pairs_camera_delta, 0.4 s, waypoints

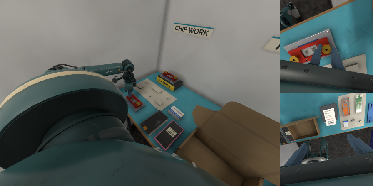R 427 119 13, 0 72 69, 62 54 -57, 110. L -69 6 651, -1 72 70, -6 -70 71, 25. Base. Head 52 44. Camera 502, 0 -72 -69

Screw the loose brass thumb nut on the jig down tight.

R: position x=+0 y=+0 z=+0 | L: position x=-1 y=+0 z=+1 rotation rx=-0.8 ry=+36.6 rz=+34.9 grip=-3 | base forward=+0 left=+0 turn_left=+0.0 | head pan=-0.1 tilt=+0.0
